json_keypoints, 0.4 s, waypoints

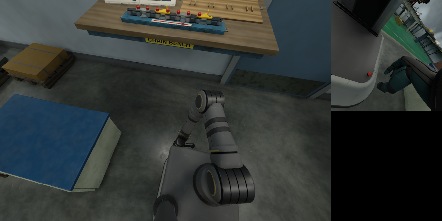R 180 158 325, 0 0 -100, -93 37 0, 16, tips 12 19 104, 13 60 106, 5 36 63. Base. Head 13 60. Camera 5 174 1233, 49 11 -87, 23 -97 0
{"arm": {"points": [179.8, 158.2, 444.9, 196.7, 151.4, 324.9, 163.0, 164.9, 324.9], "thumb": [12.3, 19.0, 104.4], "index": [12.6, 59.8, 105.5], "middle": [4.8, 36.1, 62.7]}, "base": [0.0, 0.0, 0.000], "head": [0.228, 1.047]}

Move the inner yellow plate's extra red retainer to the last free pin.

{"arm": {"points": [148.8, 148.2, 416.1, 165.7, 142.0, 296.1, 132.0, 153.9, 296.1], "thumb": [12.4, 18.9, 104.4], "index": [12.4, 59.7, 104.7], "middle": [4.7, 36.1, 62.8]}}
